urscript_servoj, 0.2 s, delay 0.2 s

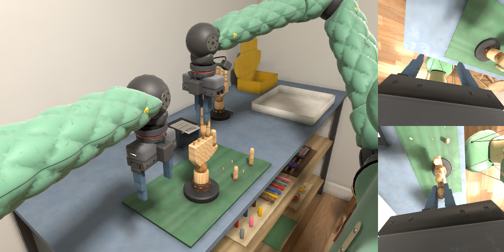R joints -32 138 58 124 -50 79 -18, 552 -142 274, 1 0 -100, -99 11 -1, 15. L joints 124 44 -100 128 -63 87 -98, 534 103 206, 0 0 -100, 0 -100 0, 81. Torso joints 457. Camera 180 493 603, 50 -75 -44, -84 -54 -3
servoj([-0.5559, 2.4089, 1.0091, 2.1587, -0.8799, 1.3822, -0.3126]) # right
rq_move(221) # right
servoj([2.1583, 0.7684, -1.7384, 2.2424, -1.0986, 1.5117, -1.7178]) # left
rq_move(66) # left
set_torso([0.457])

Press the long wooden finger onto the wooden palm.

servoj([-0.5561, 2.4086, 1.0076, 2.1620, -0.8812, 1.3792, -0.3108]) # right
rq_move(255) # right
